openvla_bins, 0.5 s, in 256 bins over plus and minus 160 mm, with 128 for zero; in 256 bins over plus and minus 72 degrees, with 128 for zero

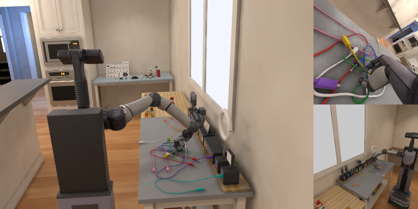R 143 296 1624, 4 96 29, -83 -13 54, 0, tips 15 33 91, 16 44 92, 5 38 53, -8 36 47. Base. Camera 1582, -4 -96 -29

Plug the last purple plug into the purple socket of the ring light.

128 128 128 128 128 128 71 124 99 137 123 158 136 128 127 132 128 127 133 128 128 128
